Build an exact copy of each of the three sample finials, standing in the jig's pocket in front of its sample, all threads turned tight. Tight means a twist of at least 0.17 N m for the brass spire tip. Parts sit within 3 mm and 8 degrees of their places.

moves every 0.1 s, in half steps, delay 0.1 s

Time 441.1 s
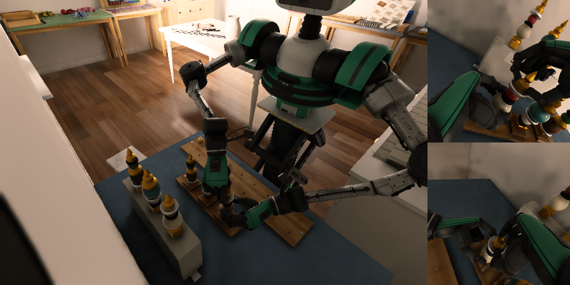C541 R515642351525596491477497403010t516528607i518563609m507544566r490540558l479541553e486594461 L518656349418534547549500587038t515483624i525430625m505430625r490457556l478458551e637595338

R500502502500526500500
R502502502500530500500m500501498r500501499l500501499
R500502500500532500500
R500502500500532500500
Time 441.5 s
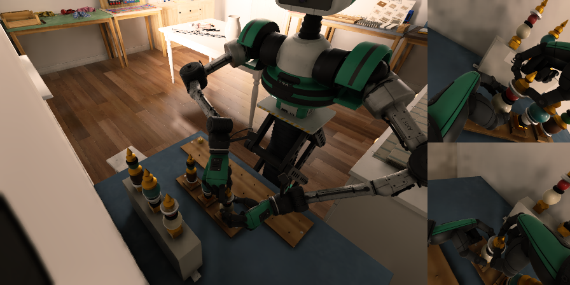C541 R515642351523596486460496408010t516528607i519563609m507545563r490541557l478542551e487596461 L518656349418534547550500587038t515483624i525430625m505429625r490457556l478458551e636595338

R500502500502526500500r500502499
R500502500502520500500
R500502500500514500500
R500502500500512500500
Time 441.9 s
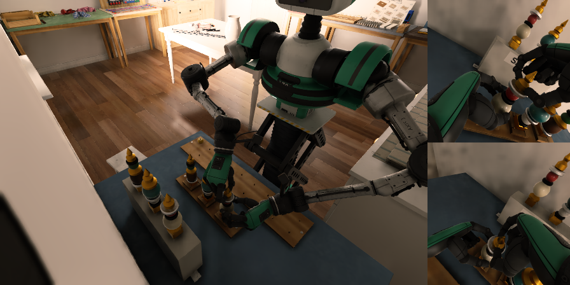C541 R515642351520596483446497416010t516528607i519563609m507545563r490543556l478542551e488597460 L518656349418534547550500587038t515483624i525430625m505429625r490457556l478458551e636595338

R500502500500510500500
R500502500500510500500
R500502500500508500500
hold
